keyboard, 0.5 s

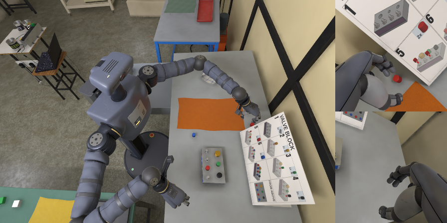R -36 878 79, 0 100 -1, 82 -1 -57, 50, tips 15 14 124, 24 79 125, 7 79 125, -10 40 66, -22 39 60. L 402 961 505, 0 100 0, -93 0 36, 45, tips 15 -17 125, 24 -77 126, 6 -77 125, -10 -40 66, -21 -39 60. Base. Camera 1919, -8 85 52, 100 10 0

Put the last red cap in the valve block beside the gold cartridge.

R> x1 L> d47 f29 w5 q1 x1
